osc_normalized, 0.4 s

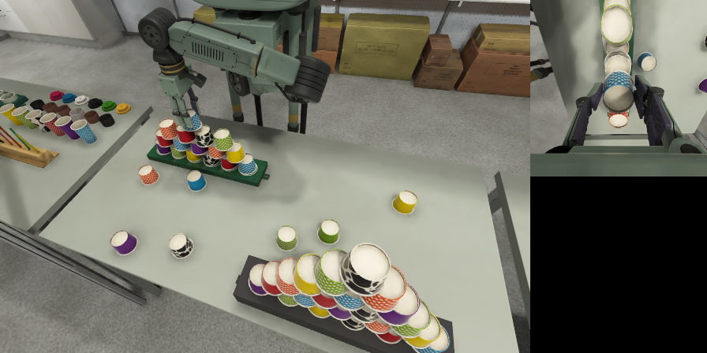R 493 -79 1041, 1 0 -100, 100 -1 1, 51. Base. Camera 994 374 1517, -57 -26 -78, -33 94 -7

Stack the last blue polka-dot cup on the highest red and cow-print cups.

[-0.002, 0.001, -0.023, 0.000, 0.000, 0.000, 0.16, 0.000, 0.000, 0.000]
